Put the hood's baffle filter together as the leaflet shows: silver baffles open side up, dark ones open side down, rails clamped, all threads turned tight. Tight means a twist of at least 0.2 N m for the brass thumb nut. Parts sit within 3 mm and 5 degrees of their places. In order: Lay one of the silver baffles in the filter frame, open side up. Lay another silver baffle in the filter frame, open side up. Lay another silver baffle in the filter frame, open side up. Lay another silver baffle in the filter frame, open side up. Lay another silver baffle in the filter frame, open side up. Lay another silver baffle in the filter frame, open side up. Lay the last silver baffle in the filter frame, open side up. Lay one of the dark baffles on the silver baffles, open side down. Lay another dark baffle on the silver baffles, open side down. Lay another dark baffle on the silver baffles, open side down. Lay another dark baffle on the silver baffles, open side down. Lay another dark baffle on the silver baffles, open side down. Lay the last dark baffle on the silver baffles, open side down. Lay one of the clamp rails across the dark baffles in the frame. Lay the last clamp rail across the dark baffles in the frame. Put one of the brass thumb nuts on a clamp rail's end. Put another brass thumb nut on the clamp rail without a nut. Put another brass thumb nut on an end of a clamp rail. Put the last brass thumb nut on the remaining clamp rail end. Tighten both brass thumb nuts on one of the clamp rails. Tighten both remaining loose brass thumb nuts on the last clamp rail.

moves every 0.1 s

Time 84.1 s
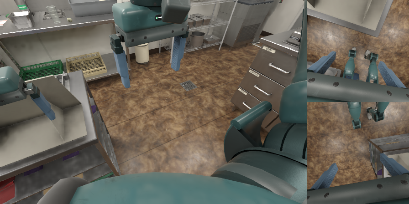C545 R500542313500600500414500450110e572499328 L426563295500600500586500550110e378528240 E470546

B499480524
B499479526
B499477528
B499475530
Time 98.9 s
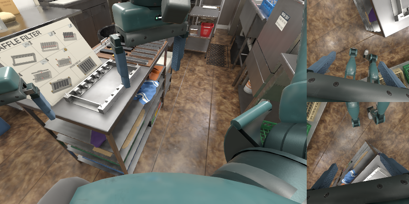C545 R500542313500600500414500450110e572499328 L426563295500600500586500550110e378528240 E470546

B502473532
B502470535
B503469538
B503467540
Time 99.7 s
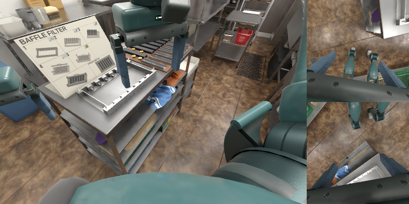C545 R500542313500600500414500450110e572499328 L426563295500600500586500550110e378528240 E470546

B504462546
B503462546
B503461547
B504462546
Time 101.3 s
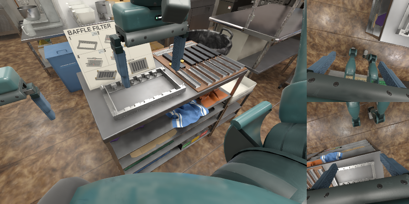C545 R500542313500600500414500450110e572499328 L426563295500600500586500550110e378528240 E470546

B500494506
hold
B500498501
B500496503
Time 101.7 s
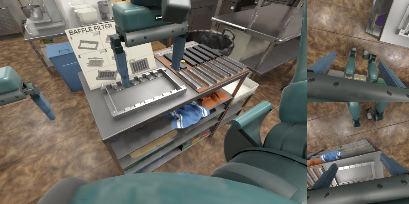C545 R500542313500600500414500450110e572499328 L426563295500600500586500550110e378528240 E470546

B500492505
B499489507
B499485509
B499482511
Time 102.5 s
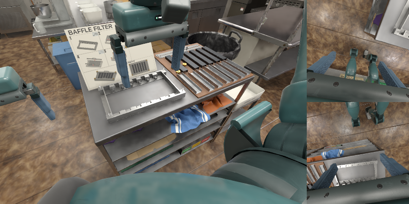C545 R500542313500600500414500450110e572499327 L426563295500600500586500550110e378528240 E470546

B499470518
B499468519
B499466520
B500465521
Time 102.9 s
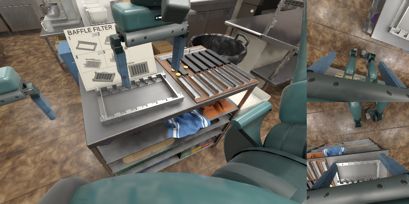C545 R500542313500600500414500450110e572499328 L426563295500600500586500550110e378528240 E470546

B500464522
B499462523
B499461523
B499461523
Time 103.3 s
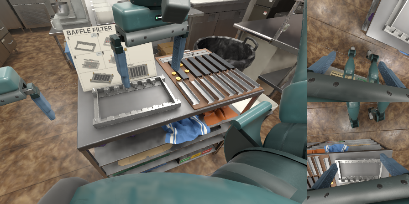C545 R500542313500600500414500450110e572499328 L426563295500600500586500550110e378528240 E470546

B499461523
B499461523
B499461523
B499462523
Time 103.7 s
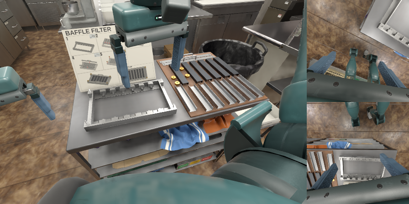C545 R500542313500600500414500450110e572499328 L426563295500600500586500550110e378528240 E470546

B499463522
B499464521
B499465521
B499467520
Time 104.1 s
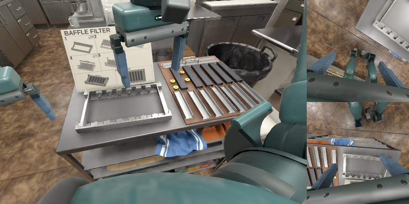C545 R500542313500600500414500450110e572499327 L426563295500600500586500550110e378528240 E470546

B499469519
B499471518
B499473516
B499475514
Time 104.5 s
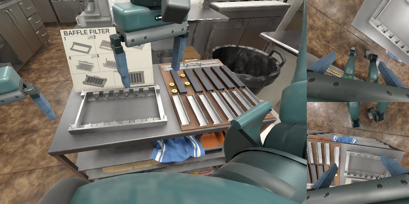C545 R500542313500600500414500450110e572499327 L426563295500600500586500550110e378528240 E470546

B500477513
B500480512
B499483510
B499487508
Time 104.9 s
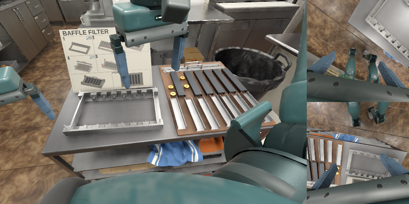C545 R500542313500600500414500450110e572499327 L426563295500600500586500550110e378528240 E470546

B500490507
B500493505
B500495502
hold
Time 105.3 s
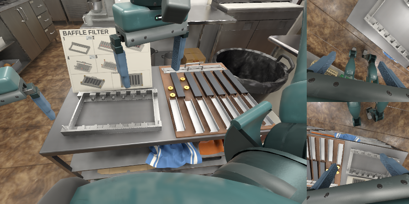C545 R500542313500600500414500450110e572499327 L426563295500600500586500550110e378528240 E470546

hold
hold
hold
hold
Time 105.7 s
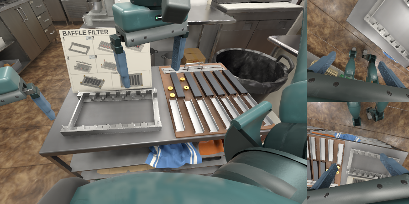C545 R500542313500600500414500450110e572499328 L426563295500600500586500550110e378528240 E470546

R504510506498517499460 L492500490e494494485
R507520511497534499460 L483500479e489492471
R509526514496543500460 L478500471e487497463
R510529516496548500460 L475500467
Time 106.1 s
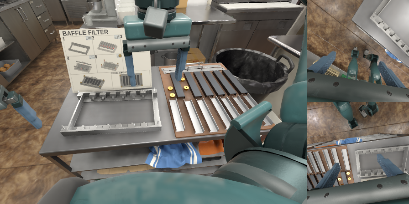C545 R503550317500600496401500489091e576502327 L420563287500600500586500551110e374526229 E470546

R510530518495550500460 L473500466
R509530518495550501460e521516497 L473500466
R509530518496550503460e523516494 L474500466
R509529518497550503460e523517493 L475500468
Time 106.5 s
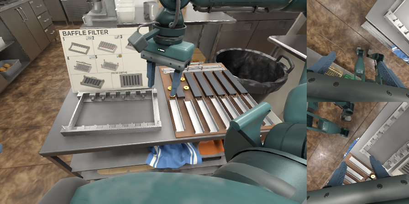C545 R507563324493599490421500561055e585509326 L408563273501600501586499550110e371529209 E470546

R509529518497550504460 L479500473
R509529519498550504500 L484500480499500501500
R509529520499550505500 L491500489
R509530520500550505500
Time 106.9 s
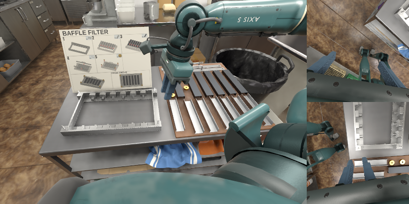C545 R510576333481598497485500599019e595518323 L401563264500600500586500550110e371530198 E470546

R510529521501550505500
R511529521501550505500
R511529521502550505500
R511529521503550504500e502515501
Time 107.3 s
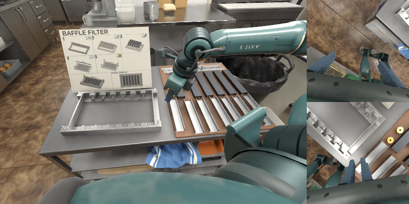C545 R515589342478597515556500583015e600526320 L401563263500600500586500550110e371530198 E470546

R512530521504551503500e496511506
R513529521504550503500e491505509
R511524518504542502500e489503511
R509519513504533501500e487508511
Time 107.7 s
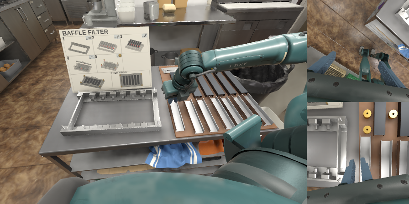C545 R520601350491595531597500526015e596529324 L401563264500600500586500550110e371530198 E470546

R505511507502519500500
R502503502
R501499500500501500500
hold
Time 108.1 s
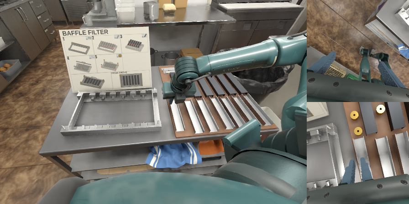C545 R522604352497594534600500509015e595531326 L401563264500600500586500550110e371530198 E470546

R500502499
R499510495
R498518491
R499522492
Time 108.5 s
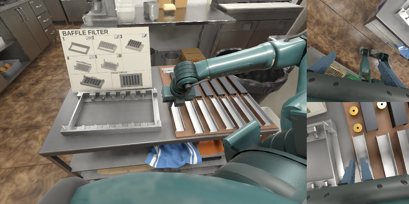C545 R521608350497594534600500509015e593532326 L401563264500600500586500550110e371530198 E470546

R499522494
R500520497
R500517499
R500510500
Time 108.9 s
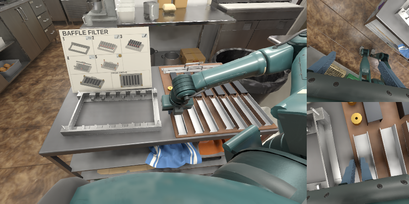C545 R521616348497594534600500509015e591535328 L401563264500600500586500550110e371530198 E470546

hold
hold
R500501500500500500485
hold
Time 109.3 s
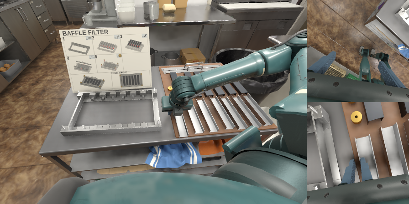C545 R521617348497594534600500509014e591535328 L401563264500600500586500550110e371530198 E470546

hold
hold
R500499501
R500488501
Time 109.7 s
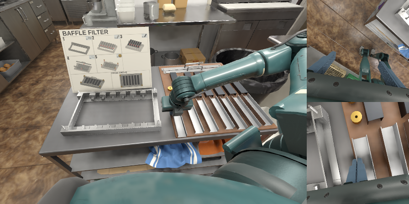C545 R521617348497594534600500509001e591535328 L401563264500600500586500550110e371530198 E470546

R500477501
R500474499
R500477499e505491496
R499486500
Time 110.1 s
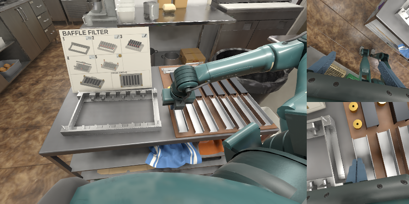C545 R521607348497594534600500509001e594532326 L401563264500600500586500550110e371530198 E470546

hold
hold
hold
R488495505
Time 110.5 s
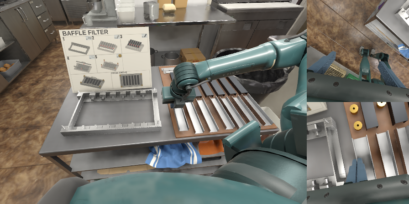C545 R521606349497594534600500509001e594532326 L401563264500600500586500550110e371530198 E470546

R475491511
R462491516
R454493519500501500500
R452496520e451491521
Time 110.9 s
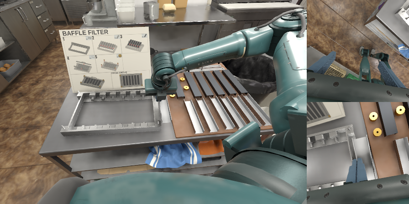C545 R503602356498594534600500508001e579528335 L401563263500600500586500550110e371530198 E470546

R454500519500501501500e454493516
R466507514
R480513509
R492509504
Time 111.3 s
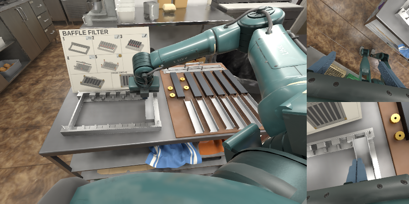C545 R491606362497594534600500507001e563528340 L401563263500600500586500550110e371530198 E470546

R498503501
hold
hold
R500503495502501500500
R500506490503501500500
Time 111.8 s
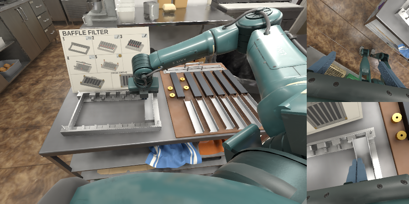C545 R490607361497594535600500507001e562529340 L401563264500600500586500550110e371530198 E470546

R500507488504500500500
R500506490504500500500
R500507493503500500500
R501508496503500500500
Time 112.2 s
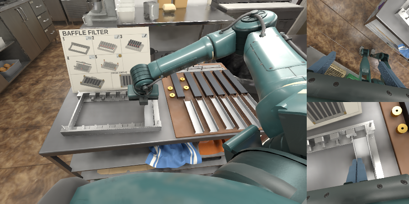C545 R490609357497592540600500507001e561530341 L401563264500600500586500550110e371530198 E470546

R501510497
R502511497
R502511498500500500500
R502511499498500499500
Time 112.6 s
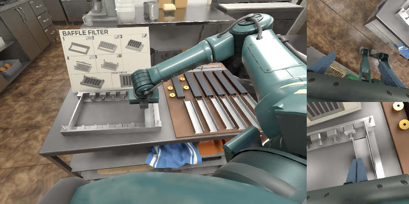C545 R491613356497592540600500507001e560532341 L401563264500600500586500550110e371530198 E470546

R502512501497500499500
R501513502498499500500
R501513502499500500500
R501512502499500500500
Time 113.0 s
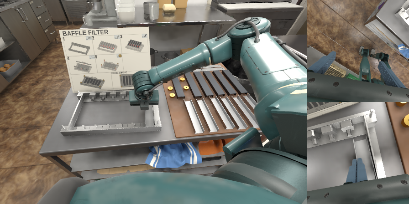C545 R491616356498593536600500507001e560534341 L401563264500600500586500550110e371530198 E470546

hold
hold
hold
R501503503
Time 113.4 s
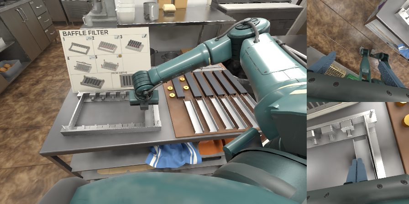C545 R491616356498593535600500507001e560534341 L401563264500600500586500550110e371530198 E470546

R501496504501499499500
R501489506504499499500e500490500
R500483506507500501500
R499485510509500501500
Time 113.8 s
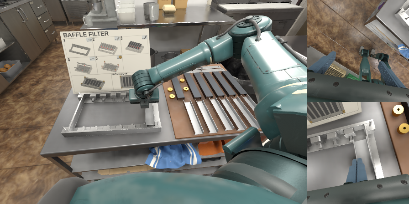C545 R491613359497591542600499507001e560533341 L401565264500600500586500550110e371531198 E470546

R499488515508500500500
R497490517507500500500
R498492517506500501500
R499495513504500500500
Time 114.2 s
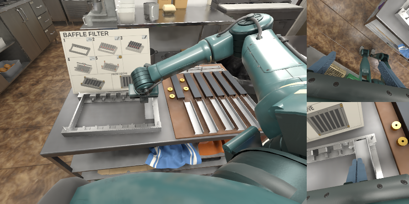C545 R490609366497586551600499507001e560532341 L401565264500600500586500550110e371531197 E470546

R500497509502500500500
R499499504
R500500501501500500500
hold
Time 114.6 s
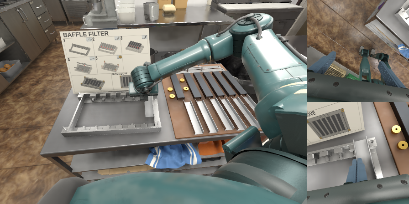C545 R490609367497585553600499507001e560532341 L401565264500600500586500550110e371531197 E470546

hold
R499499498501500501500 Le500504501
R498499496503501501500
R499501493504501501500
